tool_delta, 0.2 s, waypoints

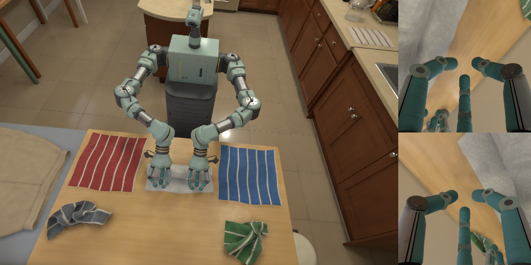R -110 925 361, -5 75 -66, 89 33 30, 24, tips 0 -20 146, 18 10 147, -17 10 147. L 55 925 355, -5 75 -67, 84 -33 -44, 24, tips 0 21 147, 17 -10 146, -17 -10 147. Base. Camera 1848, 6 82 58, 100 -7 0

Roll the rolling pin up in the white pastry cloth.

R499500479500500500499t500500500i499500500m500500500 L499500479500500500501t500500500i500500500m500500500 B500500500
